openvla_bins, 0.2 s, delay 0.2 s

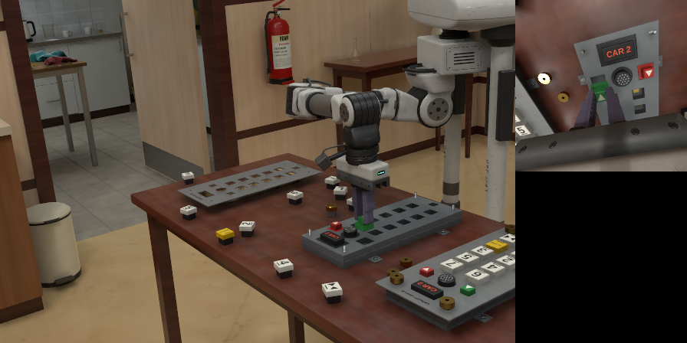R 218 91 1306, 9 95 31, -53 -22 82, 17. Base. Camera 585, -8 -95 -30

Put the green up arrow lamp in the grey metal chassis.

128 129 128 128 127 128 26 128 128 128
